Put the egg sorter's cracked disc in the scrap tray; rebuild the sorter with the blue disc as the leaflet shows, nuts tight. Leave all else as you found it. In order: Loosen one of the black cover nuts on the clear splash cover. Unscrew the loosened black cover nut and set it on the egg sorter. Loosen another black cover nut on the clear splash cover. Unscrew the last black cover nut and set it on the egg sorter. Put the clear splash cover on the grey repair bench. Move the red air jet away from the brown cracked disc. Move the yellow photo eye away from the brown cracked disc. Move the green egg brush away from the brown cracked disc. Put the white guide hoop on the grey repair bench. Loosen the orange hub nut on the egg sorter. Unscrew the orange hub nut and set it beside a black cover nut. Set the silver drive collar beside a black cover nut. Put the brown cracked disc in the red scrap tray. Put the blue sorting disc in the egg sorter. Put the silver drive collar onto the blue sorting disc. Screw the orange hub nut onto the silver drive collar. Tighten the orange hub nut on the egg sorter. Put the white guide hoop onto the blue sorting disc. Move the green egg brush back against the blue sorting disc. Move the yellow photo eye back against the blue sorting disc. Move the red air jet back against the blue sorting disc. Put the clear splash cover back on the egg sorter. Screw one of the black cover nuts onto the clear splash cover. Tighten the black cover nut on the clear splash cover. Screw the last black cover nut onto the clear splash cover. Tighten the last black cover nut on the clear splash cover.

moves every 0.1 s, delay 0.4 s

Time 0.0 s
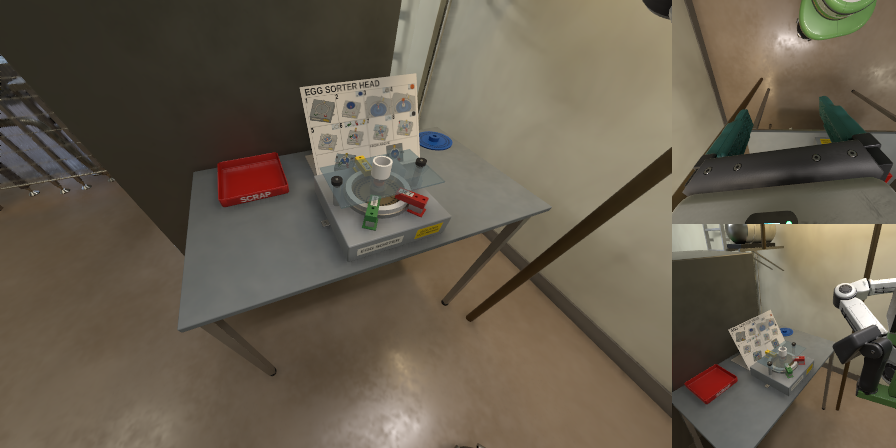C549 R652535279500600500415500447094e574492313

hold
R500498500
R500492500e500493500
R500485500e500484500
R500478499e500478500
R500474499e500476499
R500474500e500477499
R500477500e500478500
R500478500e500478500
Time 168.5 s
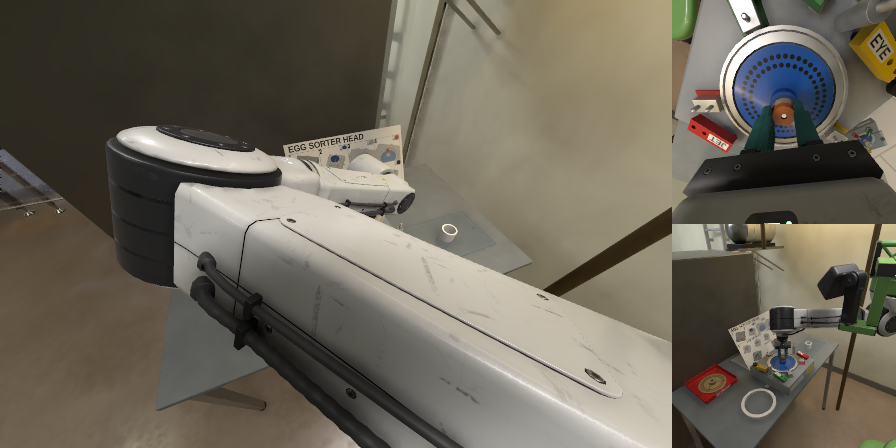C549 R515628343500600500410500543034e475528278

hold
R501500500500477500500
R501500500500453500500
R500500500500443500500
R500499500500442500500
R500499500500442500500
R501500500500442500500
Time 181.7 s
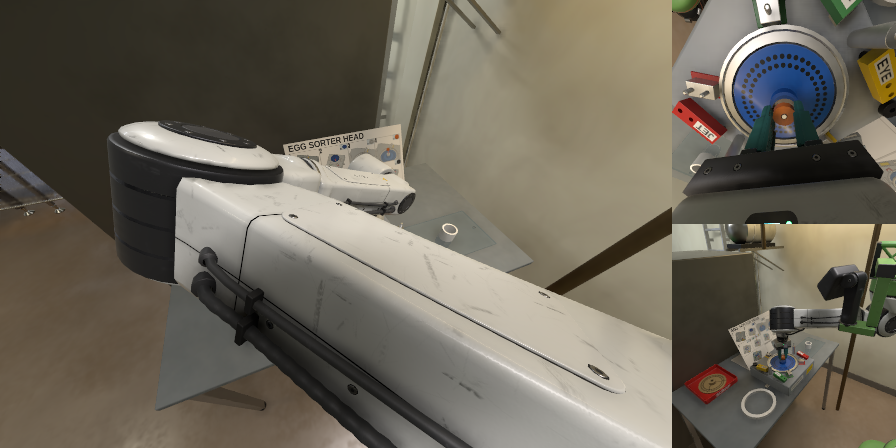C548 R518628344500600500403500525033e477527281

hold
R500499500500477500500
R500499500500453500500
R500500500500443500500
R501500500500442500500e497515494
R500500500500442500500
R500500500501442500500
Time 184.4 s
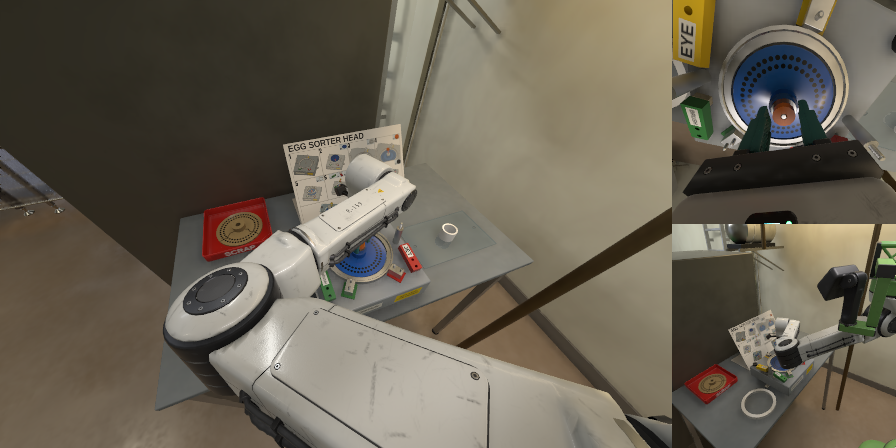C548 R517628344500600500558500581040e476558269

R501500500500466500500
R500500500500487500500
hold
hold
hold
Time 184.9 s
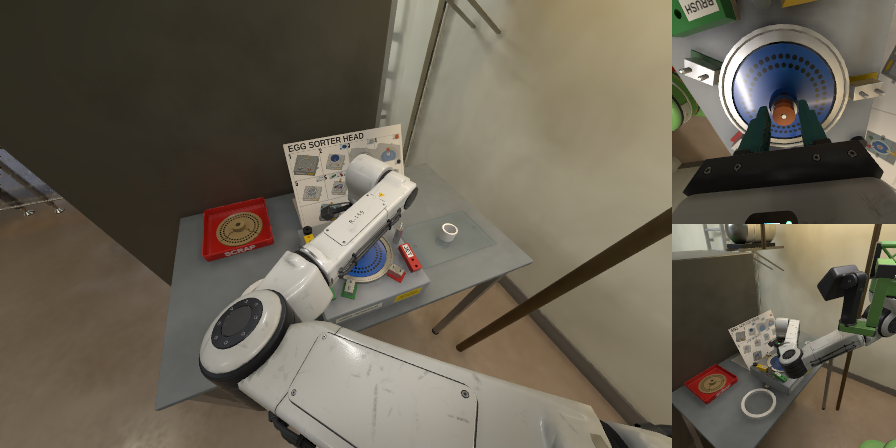C548 R517627344500600500459500591040e480570267

hold
hold
R500499500500523500500
R500499500500545500500
R500499500501555501500
R500499500501556500500
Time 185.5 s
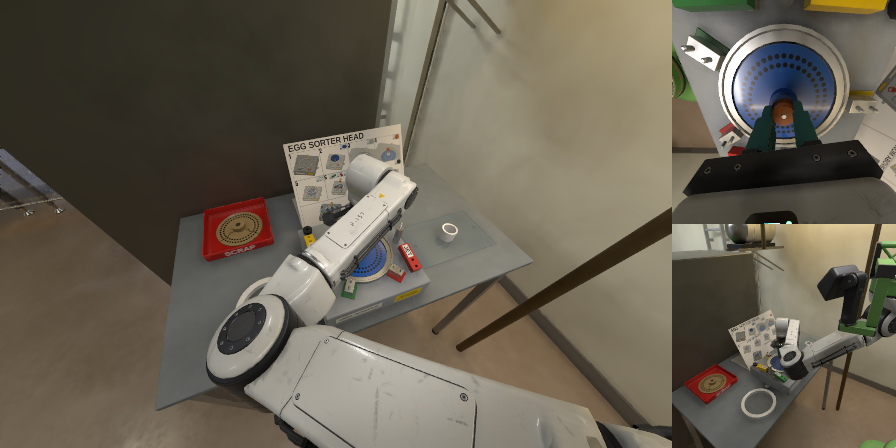C548 R517628344500600500449500586027e480571267

R500499500500556500500
R500499500501556500500
R500499500501556500500
R500499500501556500500
R500499500501556500500
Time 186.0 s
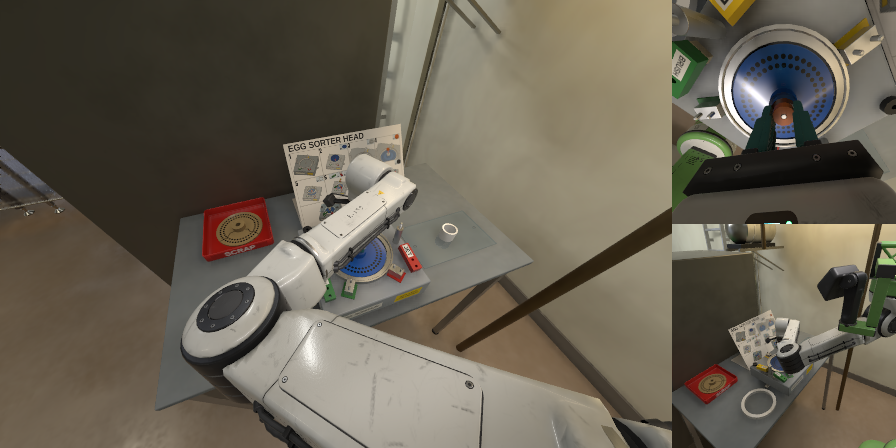C548 R517628344500600500529500596027e477563268

R500499500500556500500
R500499500500556500500
R500499500500556500500
R500499500500556500500e499488503
R501499500500552500500
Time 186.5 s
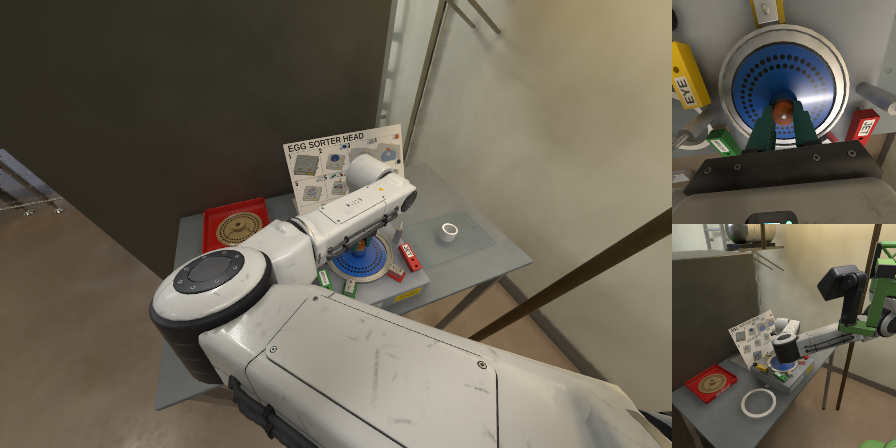C548 R517628344500600500597500526027e475552271

R501499500500534500500
hold
hold
R500499500500504500500
hold
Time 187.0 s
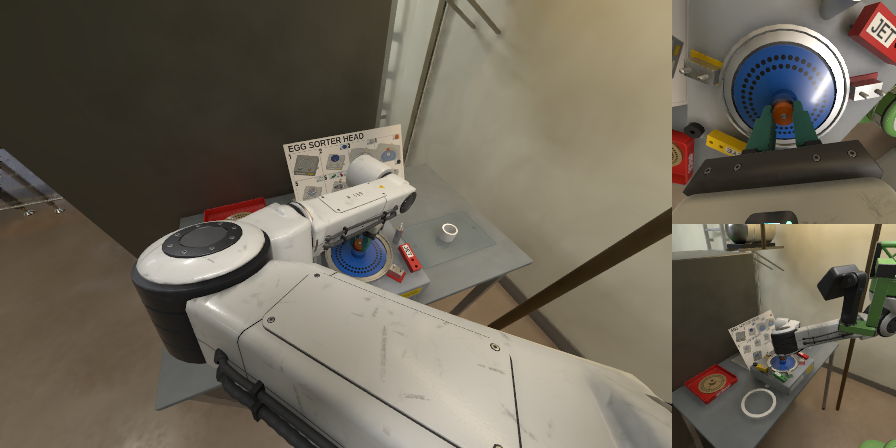C548 R517628344500600500577500436027e474545274

hold
R500499500500503500513
hold
hold
hold
hold
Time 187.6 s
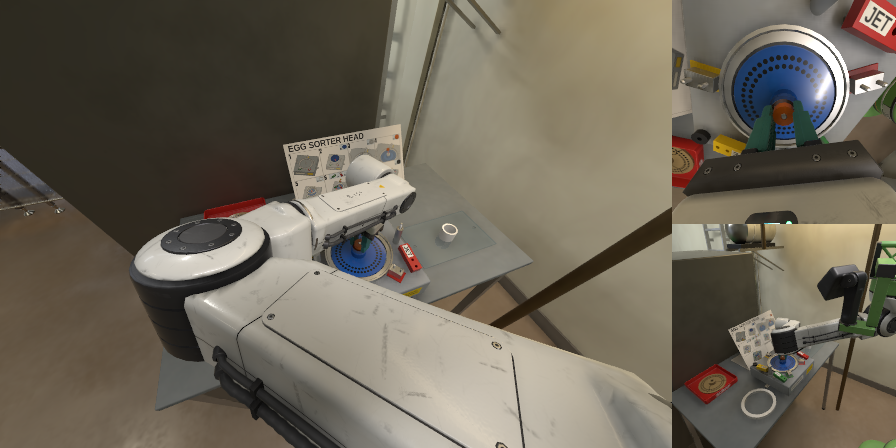C548 R517628344500600500575500433027e474544274

hold
hold
hold
R501496500500492500500
R501491500500484500500
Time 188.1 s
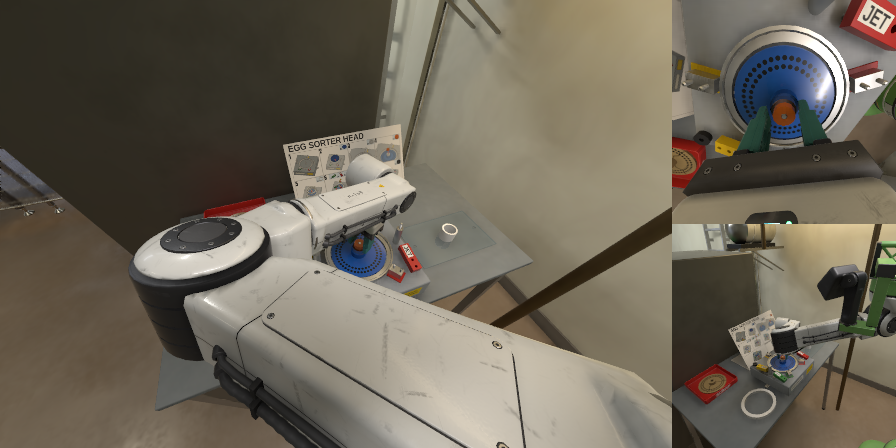C548 R517628344500600500573500432040e474544274

R500486499500475500500
R498482499500471500491
R492476497500479500500
R484472494
R469473489
R456478485e486487467
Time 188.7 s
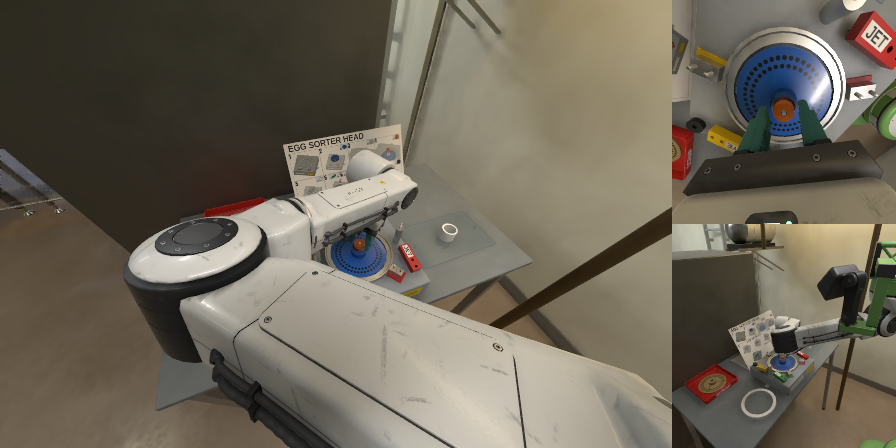C548 R517625344500600500586500448040e474544273

R448486483e487500462
R446492482e490510463
R446498481e493514466
R445502481
R446506482
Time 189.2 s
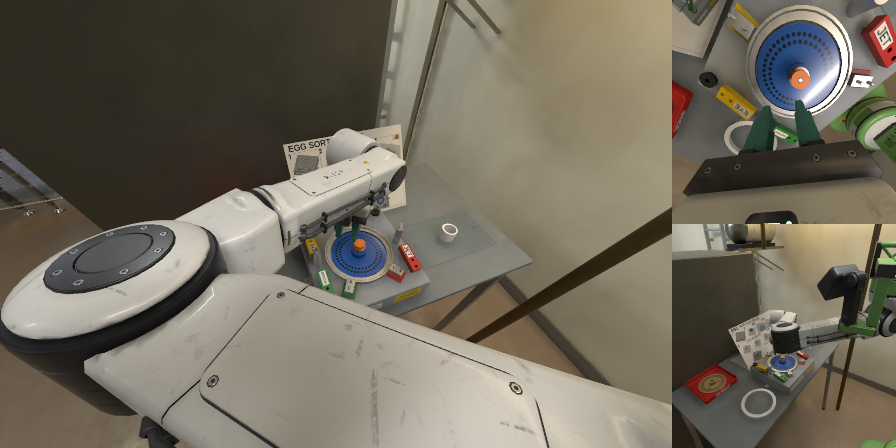C548 R505612340499600500594501465031e469537263

R447510482
R448514482
R448517483
R450522483
R453527484
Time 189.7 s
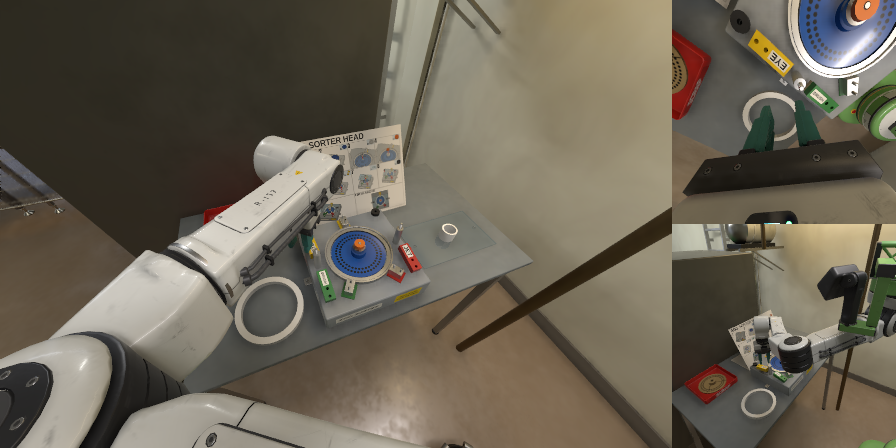C548 R476611331500600500594500465031e465540246

R458534485
R463539487
R472541491
R482540494
R491532497
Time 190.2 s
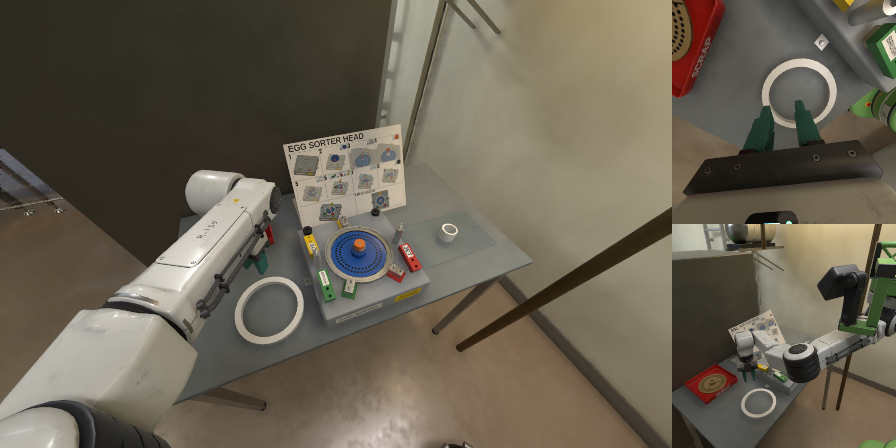C548 R449622322500600500594500465031e464544239

R496522499
R499514501
R501510501
hold
R500501500
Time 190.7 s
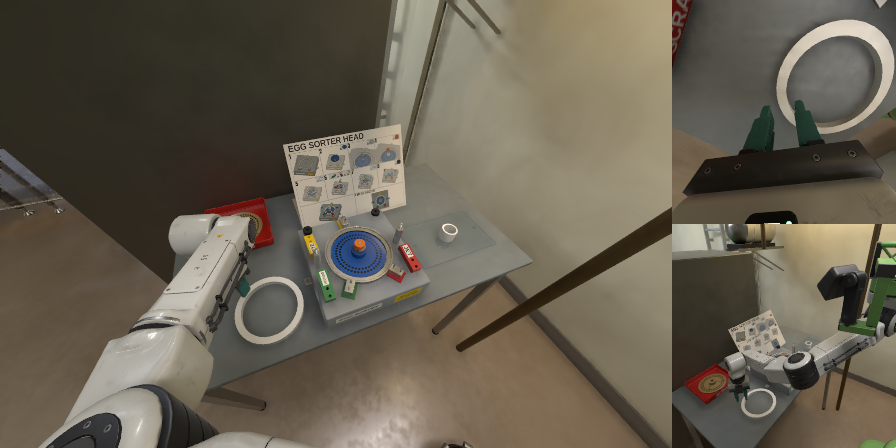C548 R436642317500600500594500465031e467554242

Re501504498
hold
hold
R500504499
R500510499
